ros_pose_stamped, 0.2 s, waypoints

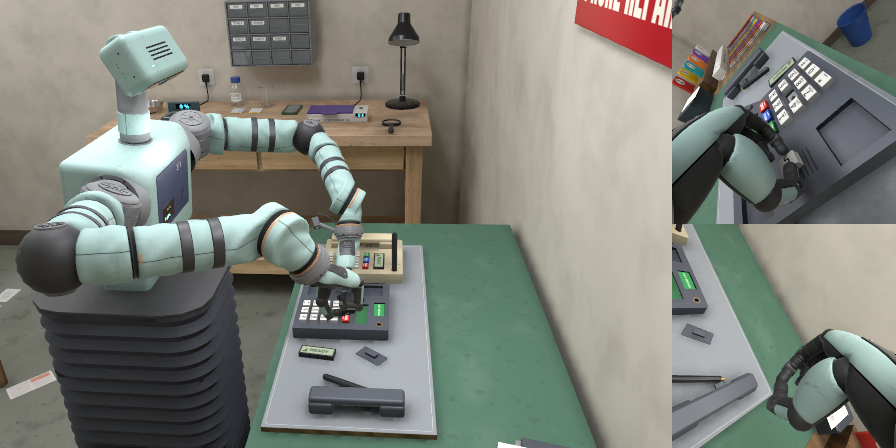R 495 -360 213, 0 0 -100, 91 42 0, 0, tips 15 33 90, 16 42 91, 6 37 57. L 465 -7 46, 0 0 -100, -9 100 0, 4, tips 15 -26 90, 16 -50 91, 5 -36 61. Base. Camera 578 -1141 756, -10 90 -43, 99 10 -3
right_pose: {position: {x: 0.4949, y: -0.3601, z: 0.2135}, orientation: {x: 0.537, y: 0.844, z: 0.002, w: 0.001}}
right_gripper: {position: 0.0000}
right_thumb: {thumb_x: 0.0146, thumb_y: 0.0329, thumb_z: 0.0896}
right_index: {index_x: 0.0162, index_y: 0.0423, index_z: 0.0911}
right_middle: {middle_x: 0.0056, middle_y: 0.0368, middle_z: 0.0568}
left_pose: {position: {x: 0.4651, y: -0.0069, z: 0.0464}, orientation: {x: -0.046, y: 0.999, z: 0.001, w: 0.002}}
left_gripper: {position: 0.0044}
left_thumb: {thumb_x: 0.0148, thumb_y: -0.0260, thumb_z: 0.0899}
left_index: {index_x: 0.0155, index_y: -0.0496, index_z: 0.0910}
left_middle: {middle_x: 0.0052, middle_y: -0.0364, middle_z: 0.0610}
base: {forward: 0.0000, left: 0.0000, turn_left: 0.000}

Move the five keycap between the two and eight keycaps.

right_pose: {position: {x: 0.4950, y: -0.3602, z: 0.2134}, orientation: {x: 0.537, y: 0.844, z: 0.001, w: 0.001}}
right_thumb: {thumb_x: 0.0146, thumb_y: 0.0351, thumb_z: 0.0891}
right_index: {index_x: 0.0170, index_y: 0.0404, index_z: 0.0900}
right_middle: {middle_x: 0.0056, middle_y: 0.0368, middle_z: 0.0569}
left_pose: {position: {x: 0.4654, y: -0.0067, z: 0.0469}, orientation: {x: -0.046, y: 0.999, z: 0.001, w: 0.002}}
left_gripper: {position: 0.0000}
left_thumb: {thumb_x: 0.0154, thumb_y: -0.0330, thumb_z: 0.0874}
left_index: {index_x: 0.0162, index_y: -0.0437, index_z: 0.0886}
left_middle: {middle_x: 0.0052, middle_y: -0.0364, middle_z: 0.0580}
base: {forward: 0.0002, left: 0.0001, turn_left: 0.000}
